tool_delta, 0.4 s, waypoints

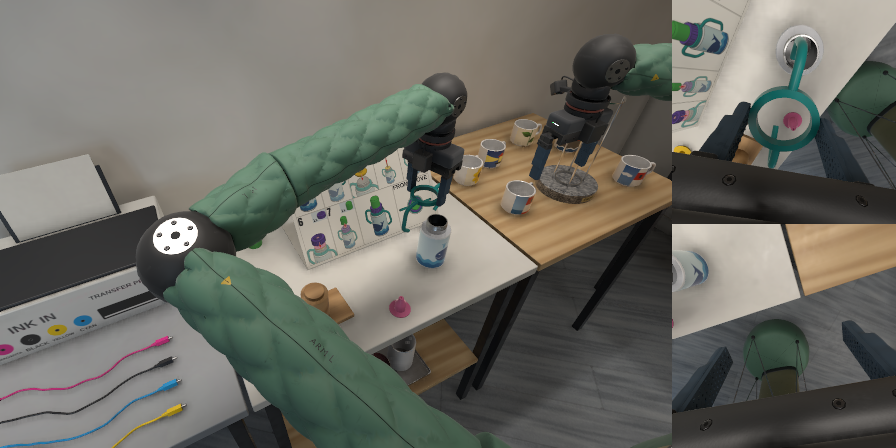R 447 450 663, 0 100 0, 93 0 37, 110. L 179 502 653, 0 100 -1, 70 0 -71, 65. Base. Camera 744, -2 67 74, 100 3 0

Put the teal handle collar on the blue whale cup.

R500500500500500500500 L554514514501500495495 B500500500
